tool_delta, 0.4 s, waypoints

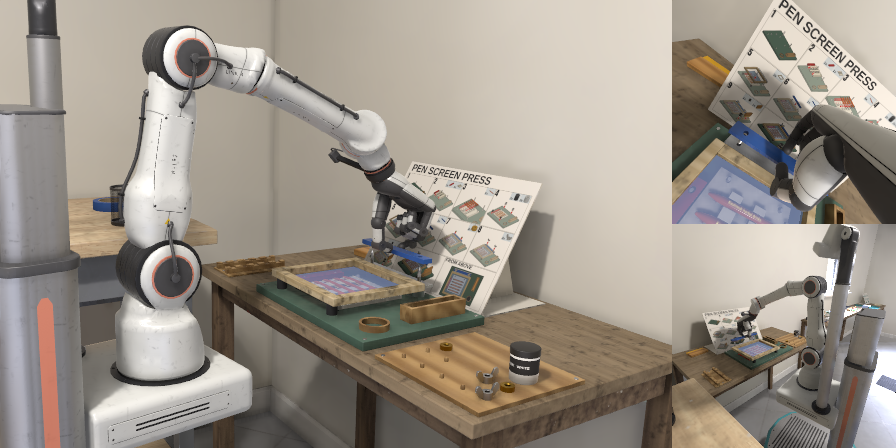R 142 371 1535, -5 100 -3, 83 5 56, 7, tips 25 46 155, 25 85 156, 9 64 89, -14 60 79, -31 59 72. Base. Camera 455, 1 20 98, 100 -3 0

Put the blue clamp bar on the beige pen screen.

R500501522499502500493t501512495i502488494m500500500r500500500l501499501 B500500500
